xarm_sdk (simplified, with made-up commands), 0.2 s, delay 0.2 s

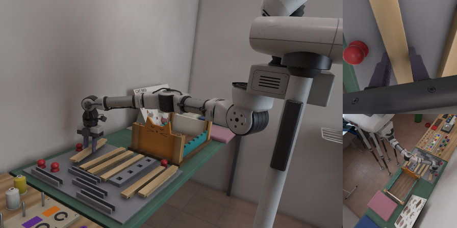R 923 19 800, 0 0 -100, -97 -24 0, 29. Base. Camera 100 805 1318, 44 -85 -27, -87 -48 10
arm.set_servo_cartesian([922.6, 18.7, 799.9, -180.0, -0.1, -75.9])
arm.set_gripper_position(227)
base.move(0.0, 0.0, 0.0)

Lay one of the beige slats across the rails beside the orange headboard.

arm.set_servo_cartesian([904.0, -1.9, 890.1, -179.0, 0.2, -69.6])
arm.set_gripper_position(2)
